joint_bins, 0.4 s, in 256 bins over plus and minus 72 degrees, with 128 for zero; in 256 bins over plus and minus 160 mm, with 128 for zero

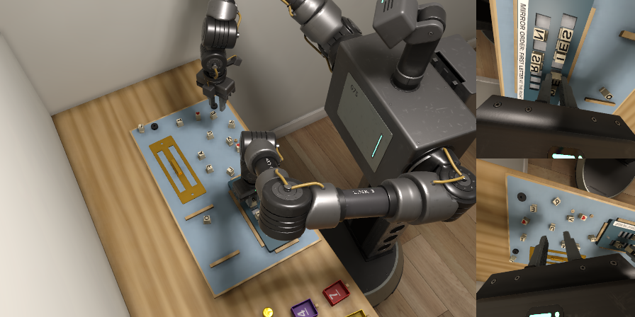R joints -45 138 38 129 -56 14 131, 422 -330 992, 0 0 -100, -58 81 0, 31. L joints 100 -6 -110 103 -67 5 117, 418 -25 886, 0 0 -100, 99 15 0, 16. Torso joints 716. Base. Camera 655 539 2061, -18 -51 -84, -94 34 -1

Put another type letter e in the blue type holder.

128 128 128 128 128 128 128 71 125 127 126 126 129 125 127 0 128 128 128 128
